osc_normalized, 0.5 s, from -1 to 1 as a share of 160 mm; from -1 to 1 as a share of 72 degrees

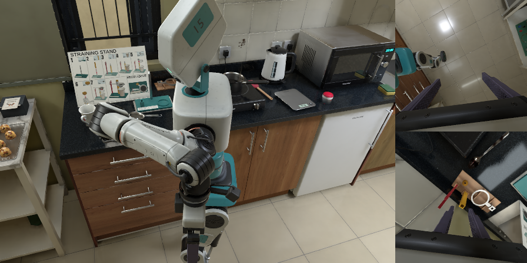R 171 -817 1096, 15 -26 -95, 62 78 -11, 44. L 55 520 1172, 0 0 -100, 0 100 0, 128. Base. Camera 55 937 1850, 0 -79 -62, -100 -2 3

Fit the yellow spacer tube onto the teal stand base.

[0.035, -0.064, -0.064, 0.018, -0.092, -0.279, 0.31, 0.000, 0.000, 0.000, 0.000, 0.000, 0.000, -1.00, 0.000, 0.000, 0.000]
